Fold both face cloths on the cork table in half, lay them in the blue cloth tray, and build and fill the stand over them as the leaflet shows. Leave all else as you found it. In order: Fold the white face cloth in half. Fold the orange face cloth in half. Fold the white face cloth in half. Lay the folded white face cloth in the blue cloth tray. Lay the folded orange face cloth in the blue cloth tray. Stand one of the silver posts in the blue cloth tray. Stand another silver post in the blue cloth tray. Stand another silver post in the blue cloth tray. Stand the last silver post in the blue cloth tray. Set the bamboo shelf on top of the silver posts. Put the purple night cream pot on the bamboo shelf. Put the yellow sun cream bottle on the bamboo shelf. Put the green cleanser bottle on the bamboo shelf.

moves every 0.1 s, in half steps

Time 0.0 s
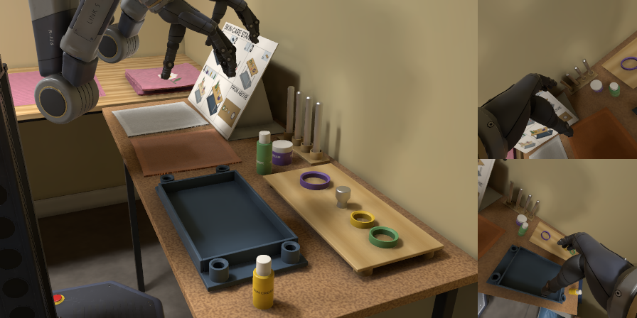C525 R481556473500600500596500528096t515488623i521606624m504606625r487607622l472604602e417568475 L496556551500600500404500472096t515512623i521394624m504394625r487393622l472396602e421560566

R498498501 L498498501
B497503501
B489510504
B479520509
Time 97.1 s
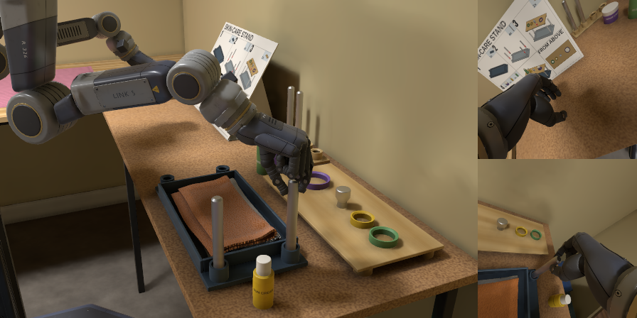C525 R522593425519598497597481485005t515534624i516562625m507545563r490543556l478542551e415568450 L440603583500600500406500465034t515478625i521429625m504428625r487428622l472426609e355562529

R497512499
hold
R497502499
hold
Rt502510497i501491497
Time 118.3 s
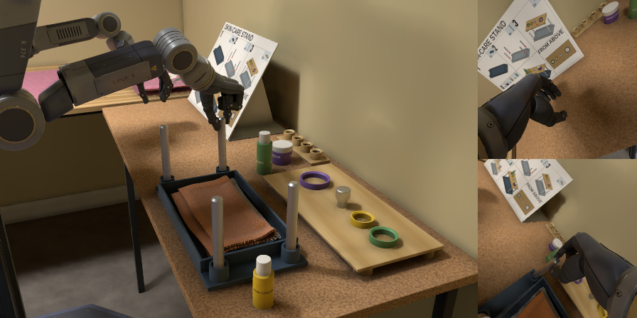C525 R491591505511598514561482577009t515529624i515561626m507545563r490543556l478542551e406567440 L440603583500600500406500465034t515478625i521429625m504428625r487428622l472426609e355562530

R497440499t500496500i499504500
R499434498t500493500i500509500m500498503r500498504l500498504
R499444498t500496500m500499507r500499504l500499503
R499466498m500499505r500498507l501498506
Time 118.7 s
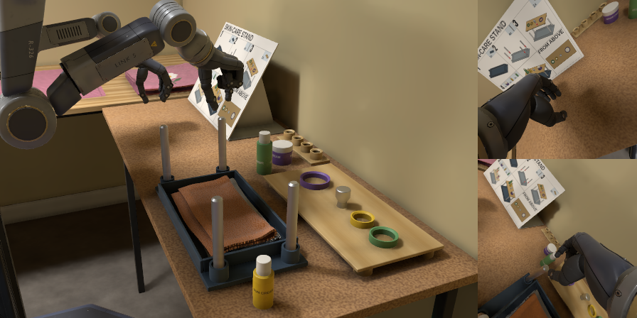C525 R491579505511598514561482577018t515523624i515569626m507543567r490542559l478541554e410568443 L440603583500600500406500465034t515478625i521429625m504428625r487428622l472426609e355562530

Ri500502500m499500506l500499503
Rm499500505r500500504l500500503
Rm500500502r500500502l500500502
Rm500500502r500500502
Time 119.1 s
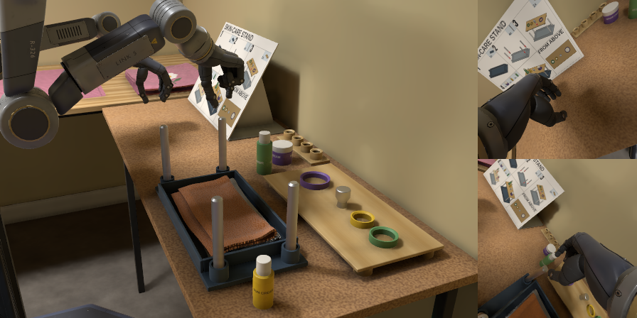C525 R491578504511598514561482577019t515523624i515570626m506543572r490541564l478540557e411568444 L440603583500600500406500465034t515478625i521429625m504428625r487428622l472426609e355562529

Rm500500502
Rl500500501
Rt500497501i500505501m500500505r500500501
Rt500487502i500516502m499503520
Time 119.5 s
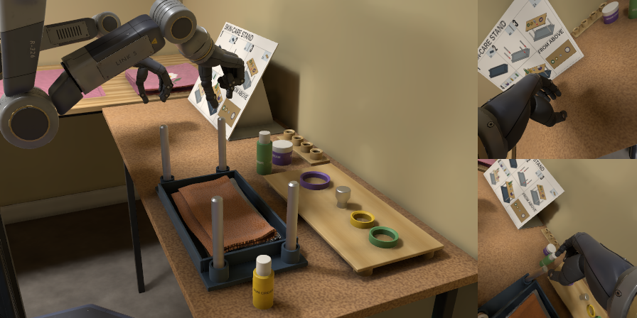C525 R491578505511598514561482577019t515523625i515571626m506543574r490541565l478540558e411568444 L440603583500600500406500465034t515478625i521429625m504428625r487428622l472426609e355562529

Rt500475501i503526501m498524542l501500501
Rt500470498i507528498m499547546
Rt500476497i506519497m499554531l501499501
Ri506510497m502539511
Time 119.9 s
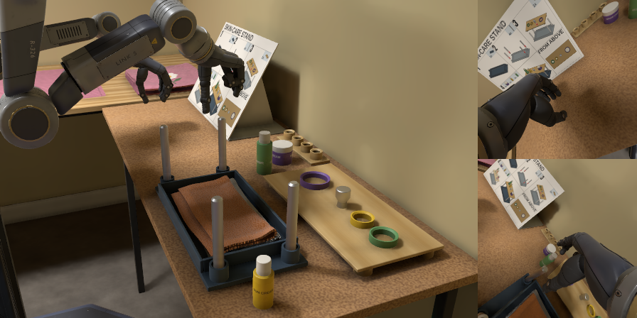C525 R491578505511598514561482577091t515490624i521603625m504590625r490541566l479539560e411568444 L440603583500600500406500465034t515478625i521429625m504428625r487428622l472426609e355562530

Rm502523501
hold
hold
Rm500502500
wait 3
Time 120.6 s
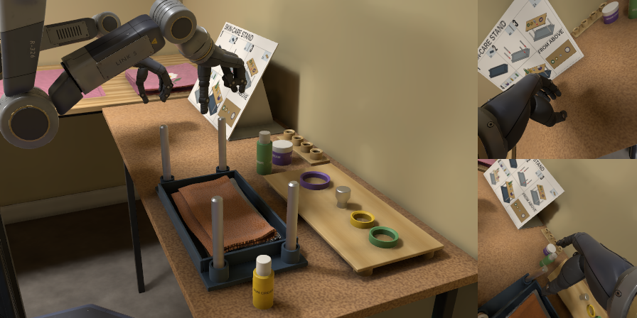C525 R491578505511598514561482577096t515488623i524601626m506606625r490541566l479539560e411568444 L440603583500600500406500465034t515478625i521429625m504428625r487428622l472426609e355562530

R498498501501500502500
R498498508504502502500
R500498519506504506500
R502496529508506509500
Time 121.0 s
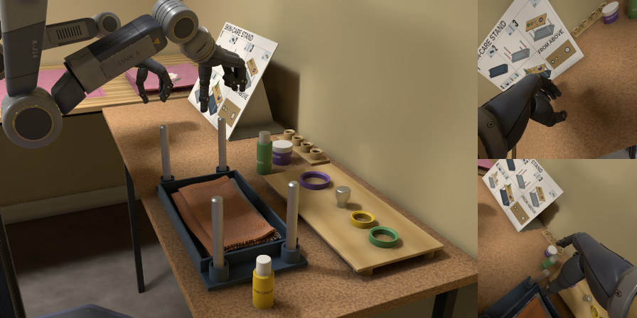C525 R491578508508598517563482575096t515488623i524601626m506606625r490541566l479539560e412568445 L440603583500600500406500465034t515478625i521429625m504428625r487428622l472426609e355562530

R505492539512506512500
R507492545514508515500
R511488552513510518500e537500522
R513486555513512518500e547500520
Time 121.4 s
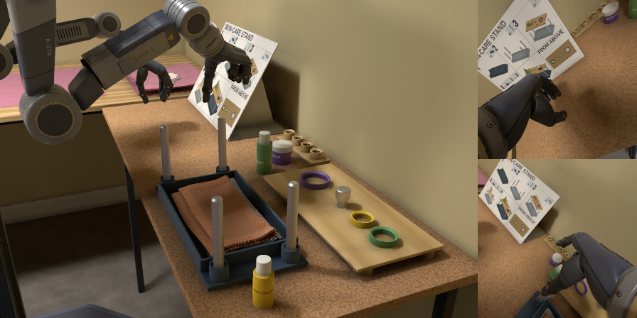C525 R493576519498597526570483569096t515488623i524601626m506606625r490541566l479539560e418568449 L440603583500600500406500465034t515478625i521429625m504428625r487428622l472426609e355562529

R519486554511514519500e554498519
R522486552510514520500e560494517
R529486548507516519500e564488513
R536492539504520518500e570484507
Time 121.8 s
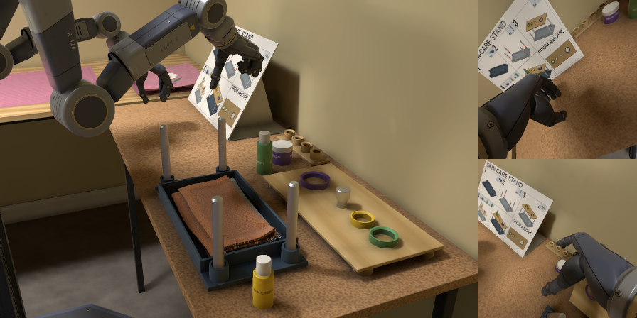C525 R499574530487594533580490560096t515488623i524601626m506606625r490541566l479539560e431567453 L440603583500600500406500465034t515478625i521429625m504428625r487428622l472426609e355562529

R543498528500524519500e574482499
R551504514494526518500e578476490
R556512496491530515500e577472481
R564520478488534512500e574468471
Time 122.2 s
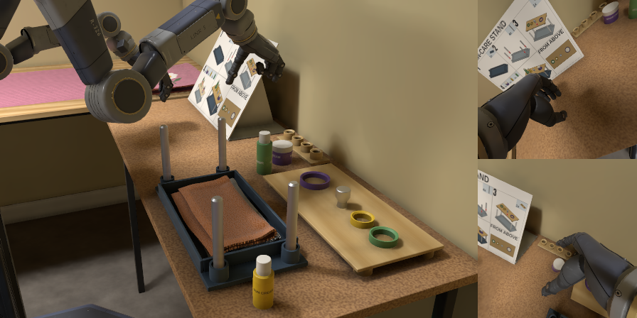C525 R510576532482593531591504541096t515488623i524601626m506606625r490541566l479539560e448561451 L440603583500600500406500465034t515478625i521429625m504428625r487428622l472426609e355562529

R571528459485538509500e571464463
R577534439482542509500e567458459
R579538419480544505500e561456454
R579538400478544502500e553454449
